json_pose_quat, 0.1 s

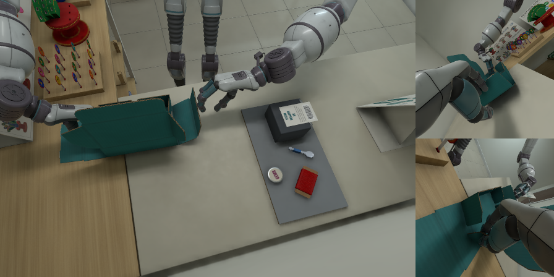R 723 -272 874, 40 26 -88, -56 83 -1, 0, tips 22 48 152, 31 64 154, 7 66 154. L 596 97 913, 33 -46 -83, -20 82 -53, 43, tips 22 -26 153, 30 -90 155, 6 -90 155. Base. Camera 1036 75 1633, -40 2 -92, -4 100 4
{"right": {"position": [0.723, -0.272, 0.874], "rotation": [0.235, -0.283, 0.927, 0.069], "gripper": 0.000, "thumb": [0.022, 0.048, 0.152], "index": [0.031, 0.064, 0.154], "middle": [0.007, 0.066, 0.154]}, "left": {"position": [0.596, 0.097, 0.913], "rotation": [0.134, -0.143, 0.945, -0.262], "gripper": 0.043, "thumb": [0.022, -0.026, 0.153], "index": [0.030, -0.090, 0.155], "middle": [0.006, -0.090, 0.155]}, "base": [0.000, 0.000, 0.000]}

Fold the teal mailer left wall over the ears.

{"right": {"position": [0.724, -0.272, 0.870], "rotation": [0.233, -0.282, 0.928, 0.068], "thumb": [0.027, 0.076, 0.140], "index": [0.029, 0.047, 0.146], "middle": [0.007, 0.057, 0.149]}, "left": {"position": [0.599, 0.083, 0.908], "rotation": [0.134, -0.145, 0.938, -0.284], "gripper": 0.049, "thumb": [0.022, -0.023, 0.153], "index": [0.030, -0.092, 0.155], "middle": [0.006, -0.093, 0.155]}}
